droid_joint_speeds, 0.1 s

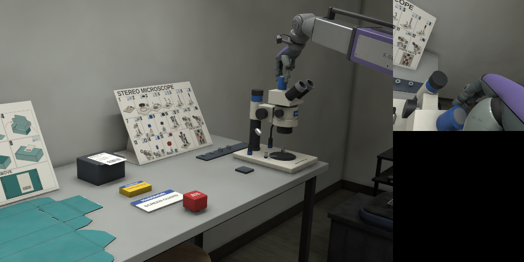R joints 36 100 171 -5 -64 7, 656 -445 326, -2 0 -100, 73 -68 -1, 39, tips 15 20 122, 24 74 123, 7 75 123, -8 31 78, -18 31 69. Torso joints 700. Base. Camera 62 1126 530, 51 -83 -24, -85 -53 3

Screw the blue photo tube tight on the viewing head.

[0.31, -0.03, 0.117, 1.44, -0.58, -2.55, 0.57, 0.000, 0.000, 0.000, 0.000, 0.000, 0.000, 0.000, 0.000, 0.000, 0.000, 0.000, 0.000, 0.000, 0.000, 0.000, 0.000, 0.000, 0.000, 0.00]
